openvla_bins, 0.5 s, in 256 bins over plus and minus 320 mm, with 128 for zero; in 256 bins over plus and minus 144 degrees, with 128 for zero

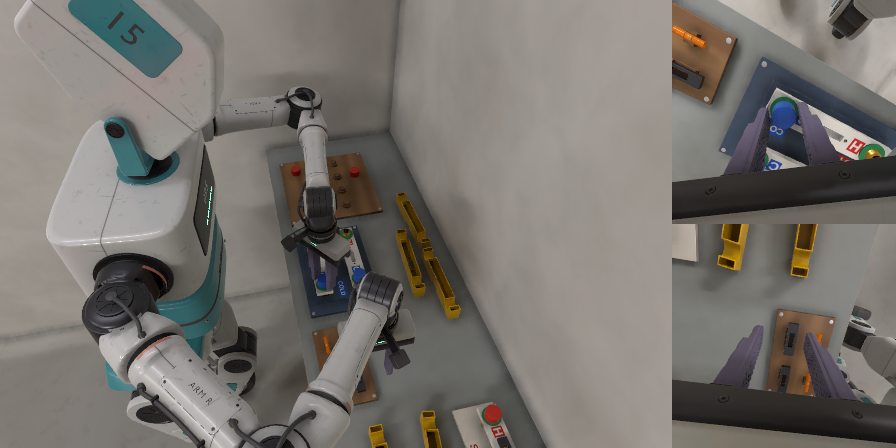R 72 288 940, 1 68 73, -98 17 -14, 53. L -30 133 1155, 1 69 73, -75 -47 46, 37. Base. Camera 991, -2 -68 -73

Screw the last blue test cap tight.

128 128 128 128 128 128 106 128 128 128 128 112 111 0 128 128 128
